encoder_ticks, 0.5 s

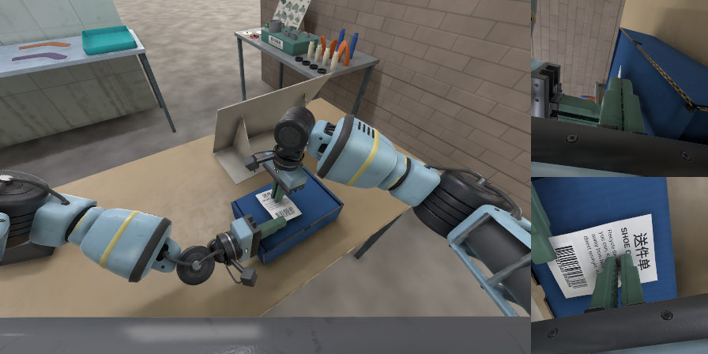R joints 89 18 -70 90 75 -96 -55, 486 -32 919, -8 13 -99, 85 53 1, 6. L joints 97 32 -124 121 -51 -45 31, 408 -37 918, 52 -84 -14, -9 11 -99, 0. Torso joints 452. Base. Head 0 49. Camera 164 0 1364, 66 0 -75, 0 -100 0
3056,2247,1247,3067,2904,954,1423,6,3150,2408,637,3427,1467,1538,2398,0,452,0,0,2048,2047,2603

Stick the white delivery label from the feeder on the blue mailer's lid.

3045,2247,1241,3060,2893,966,1416,8,3151,2408,637,3426,1468,1539,2399,0,452,0,0,2048,2047,2602
